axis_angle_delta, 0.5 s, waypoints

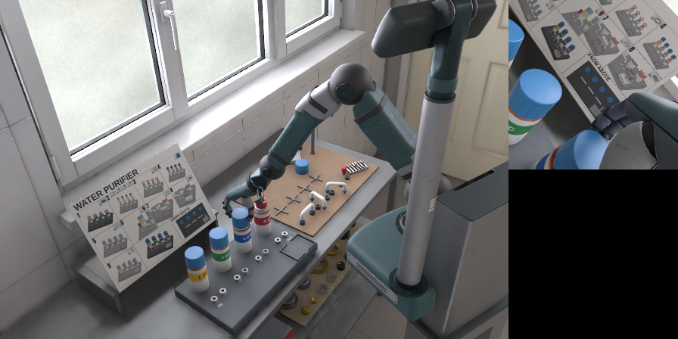R 497 316 172, 2 -1 -100, 81 58 1, 49, tips 15 15 124, 22 79 125, 4 78 125. Base. Camera -571 822 1166, 72 -39 -57, -51 -86 -6

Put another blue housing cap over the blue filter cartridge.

position: 0.0 0.0 0.1; gripper: 6.3; thumb: 0.0 -0.9 0.0; index: 0.0 0.9 0.0; middle: 0.0 0.9 0.0
